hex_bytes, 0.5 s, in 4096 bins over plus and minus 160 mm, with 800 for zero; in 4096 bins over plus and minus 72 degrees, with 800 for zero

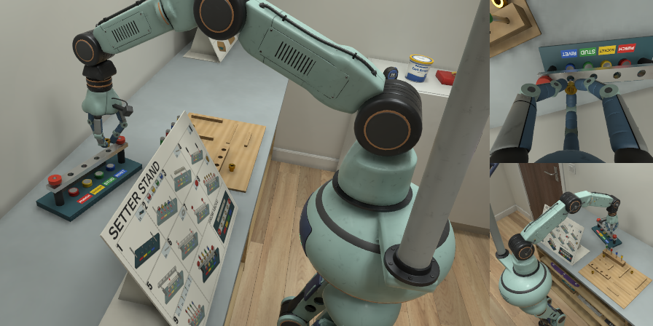R -313 574 912, 1 100 0, -88 1 -48, 15, tips 0 -16 146, 13 7 146, -13 8 146. Base. Camera 688, 6 56 83, 99 -10 0

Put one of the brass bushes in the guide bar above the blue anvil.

7FD80084E800800800FFF800800800800800800800800800800800800
